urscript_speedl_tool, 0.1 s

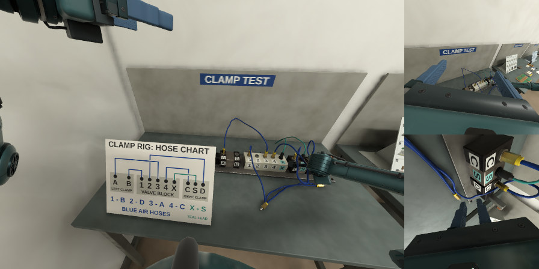R 515 488 387, 59 70 39, 6 -52 85, 24. L -103 -23 317, 66 18 73, 74 3 -67, 110. Base. Camera 579, 0 58 81, 100 0 0

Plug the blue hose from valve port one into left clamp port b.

speedl(in_tool([0.041, -0.052, 0.012, 0.39, -0.25, -1.28]), a=5) # right
rq_move(199) # right
speedl(in_tool([0.000, 0.000, 0.000, 0.00, 0.00, 0.00]), a=5) # left
rq_move(0) # left
set_base([0.000, 0.000, 0.00])
